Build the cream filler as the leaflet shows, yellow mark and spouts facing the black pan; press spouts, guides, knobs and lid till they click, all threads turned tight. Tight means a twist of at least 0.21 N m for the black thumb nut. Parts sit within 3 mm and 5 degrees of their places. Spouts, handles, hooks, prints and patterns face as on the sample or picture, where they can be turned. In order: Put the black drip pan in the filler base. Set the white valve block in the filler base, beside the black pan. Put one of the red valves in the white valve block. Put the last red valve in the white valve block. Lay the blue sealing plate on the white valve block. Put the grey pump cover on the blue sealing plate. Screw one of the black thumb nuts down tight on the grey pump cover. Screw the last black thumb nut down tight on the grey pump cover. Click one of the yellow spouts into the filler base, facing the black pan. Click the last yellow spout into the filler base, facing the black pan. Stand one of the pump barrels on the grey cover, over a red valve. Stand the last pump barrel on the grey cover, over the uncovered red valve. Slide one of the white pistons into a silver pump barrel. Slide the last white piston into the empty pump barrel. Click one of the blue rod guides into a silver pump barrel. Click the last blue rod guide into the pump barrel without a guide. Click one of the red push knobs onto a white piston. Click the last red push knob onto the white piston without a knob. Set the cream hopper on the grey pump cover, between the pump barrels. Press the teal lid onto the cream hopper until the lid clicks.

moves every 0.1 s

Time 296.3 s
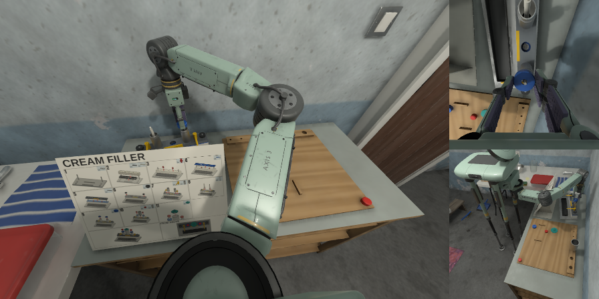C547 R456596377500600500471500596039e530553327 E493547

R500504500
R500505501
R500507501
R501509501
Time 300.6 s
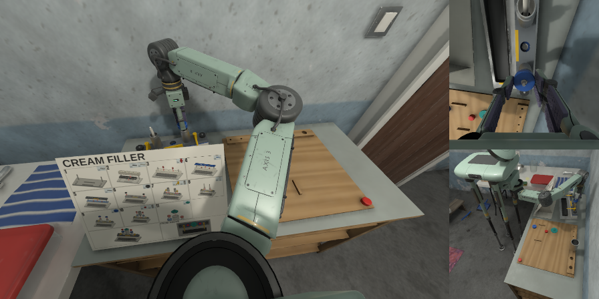C547 R456598378500600500470500595039e529553328 E493547

R502504503
R501505502
R501505501
R502504500498500504500
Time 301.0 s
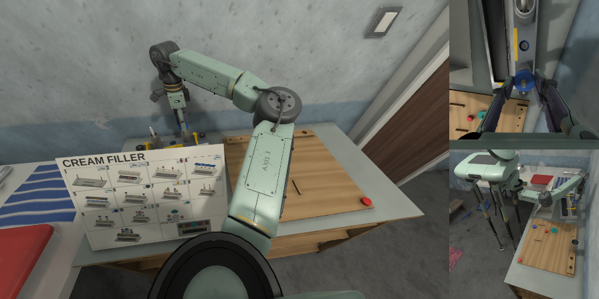C547 R457600379500600500470500595039e530554328 E493547

R503504501497500508500
R503503501498500507500
R501503500
R499503499
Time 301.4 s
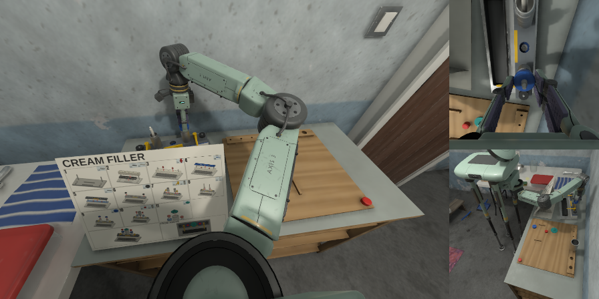C547 R458601379492600497470500595039e533558327 E493547

R498502499
R498501500500500499500
R498501500
R499502500501500497500
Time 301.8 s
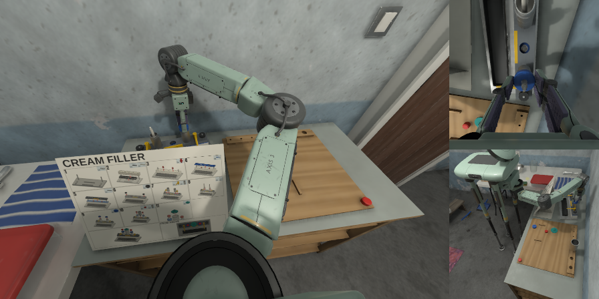C547 R457602379493600497470501595039e533558328 E493547

R499503500502500495500
R499503500502500495500
R499503500501500496500
hold
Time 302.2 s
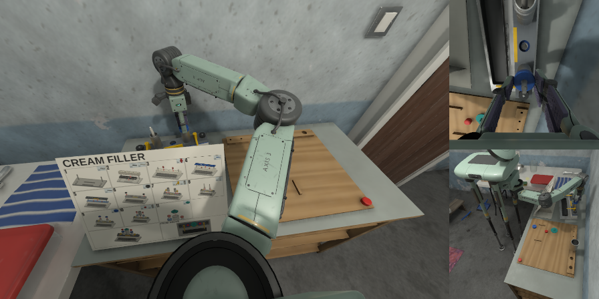C547 R457603379499600499470501595039e530556328 E493547

R500501500
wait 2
R500502500
R500505500
R500507500
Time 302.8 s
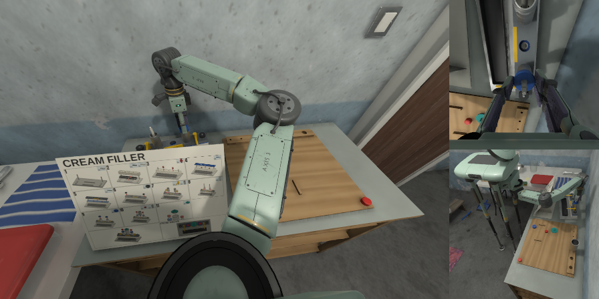C547 R457603379500600499470501595039e530556329 E493547

R500509500
R500511500500500499500
R500514500
R500516500
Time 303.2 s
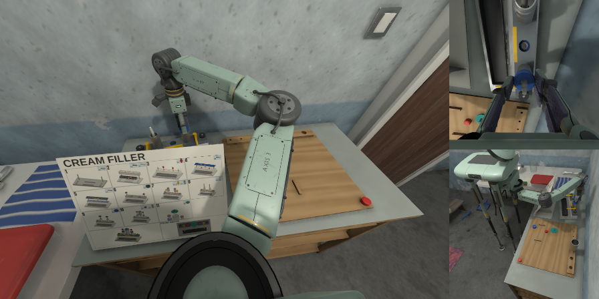C547 R457604379500600500470500595039e530557329 E493547

R500518501
hold
hold
hold
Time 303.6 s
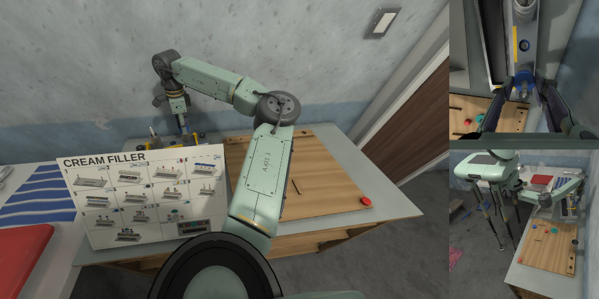C547 R457604379500600500470500595039e530557329 E493547

hold
R500512500
R500507500
R500504500
R500501500499500500510
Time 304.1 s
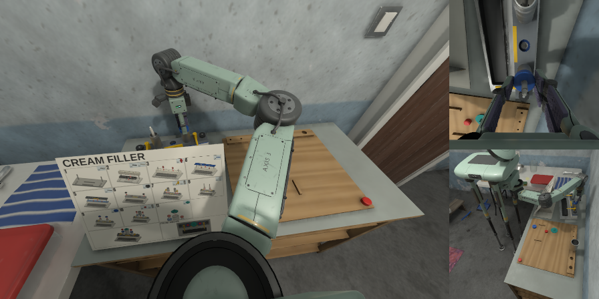C547 R457604379500600500470500595039e530556328 E493547

R500500500
hold
hold
hold
hold
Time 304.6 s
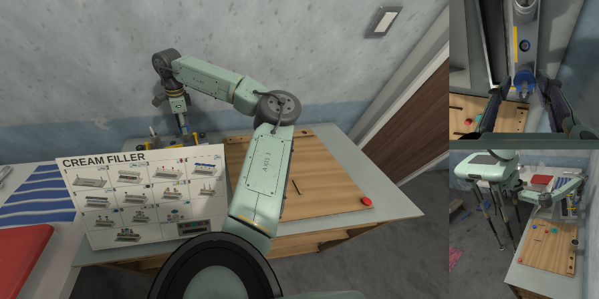C547 R457604379500600499470501595049e530557328 E493547

R500492500
R500483500
R504470497
R509462494
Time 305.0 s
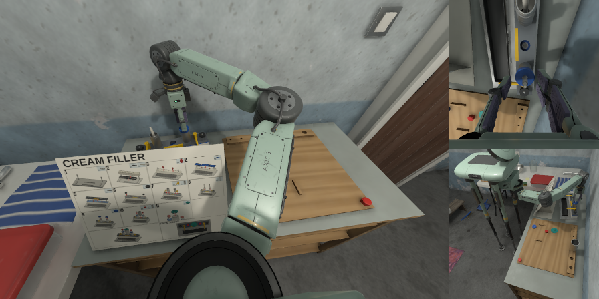C547 R458597378500600499470501595049e530553327 E493547

R517468489
R523482486500501500503
R524494485500504500500
R523501485500507499500
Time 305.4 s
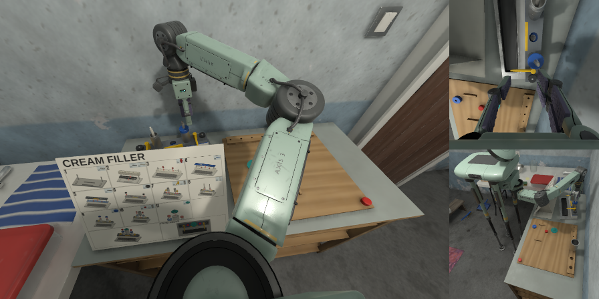C547 R466587373500600500472500596052e538548322 E493547

R527507482500508499500
R533511478499508500500
R538513475499508500500
R540513474499508500500
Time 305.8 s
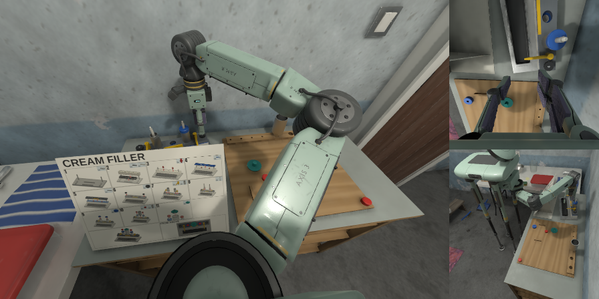C547 R480592363500600500484500599052e552550313 E493547

R541514473499508500500
R542514472499508500500
R544515472500508500500
R543514472500508500500
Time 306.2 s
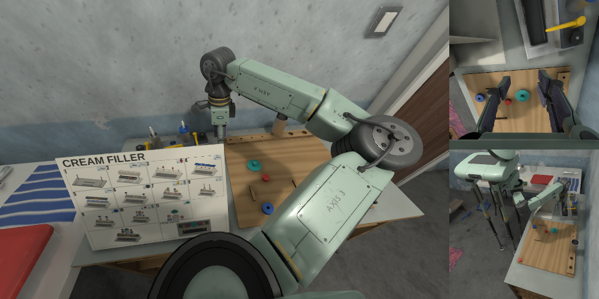C547 R498598351500600500496500600052e569554297 E493547

R542514471499511500500
R541514470499513500500
R538515468499511499500
R536515466499509499500e517497447
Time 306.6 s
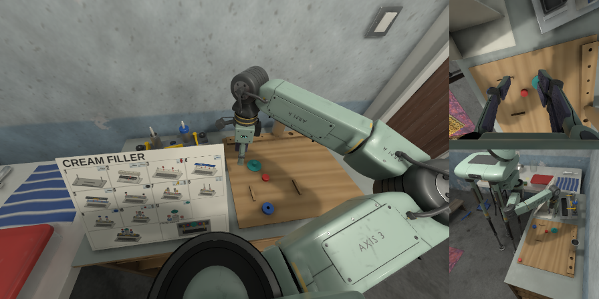C547 R516604338500600500513500599052e580559276 E493547

R534515464499507500500e514495442
R531514461499506500500
R528515459499505500500
R526515459499505500500
